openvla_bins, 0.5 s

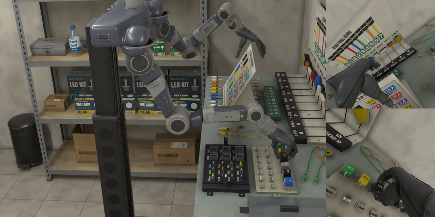R 491 192 1839, 10 90 42, 99 -4 -16, 25, tips 15 26 124, 24 66 125, 6 66 125, -10 40 57, -22 41 52. L 410 -251 2129, 5 90 43, -99 -1 14, 96, tips 15 12 123, 21 -106 124, 4 -106 125, -13 -107 122, -28 -104 102. Base. Camera 1035, -5 -90 -43

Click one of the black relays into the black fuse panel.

97 92 130 128 128 128 29 128 128 128 128 128 128 128 128 128 128 129 128 128 129 127 128 128 128 128 128 128 255 128 128 128 128 128 128 128 128 128 128 128 128 128 128 128 128 128 128
